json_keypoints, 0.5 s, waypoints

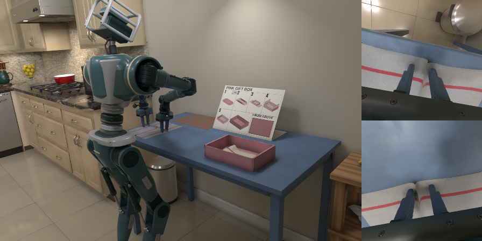R 396 107 815, 0 14 -99, -100 -1 0, 29. L 398 313 814, 1 -1 -100, 100 0 1, 30. Base. Camera -709 -1260 1374, 65 71 -28, 72 -69 -7
{"right": {"points": [396.0, 90.0, 933.5, 420.7, 106.8, 814.7, 371.2, 106.3, 814.7]}, "left": {"points": [396.7, 313.6, 933.7, 422.9, 312.7, 813.9, 372.7, 312.7, 813.5]}, "base": [0.0, 0.0, 0.000]}

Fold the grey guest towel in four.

{"right": {"points": [396.9, 89.8, 929.7, 415.5, 105.9, 810.7, 377.6, 105.8, 810.8]}, "left": {"points": [396.6, 314.1, 929.6, 416.7, 313.2, 809.8, 379.0, 313.2, 809.5]}, "base": [0.0, -0.1, 0.000]}
